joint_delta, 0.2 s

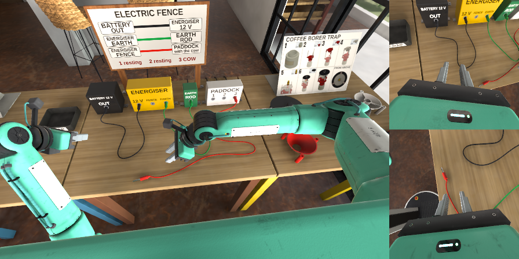R joints 66 31 -92 115 -114 49 -4, 452 48 116, 3 60 -80, 100 -4 1, 29. L joints 12 4 23 131 26 -111 153, 512 340 202, 59 -21 -78, -34 -94 0, 29. Torso joints 709. Base. Camera 129 -8 691, 60 -7 -80, -11 -99 0

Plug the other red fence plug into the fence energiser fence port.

R498428482431557496395500 L500500500500501499500500 B500500500
